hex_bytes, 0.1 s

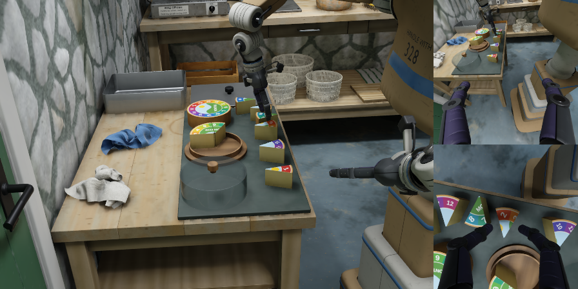R 122 602 1319, 21 98 4, 20 0 -98, 45, tips 0 -32 146, 0 31 147. L 269 458 725, -10 51 85, 99 4 10, 126, tips 0 75 146, 0 -74 147. Base. Camera 707, -2 47 88, 100 4 0

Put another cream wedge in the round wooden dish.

8157FA8137EE7F082FA228008008008008008007FF7FB800800800800000800800800800800800800800800
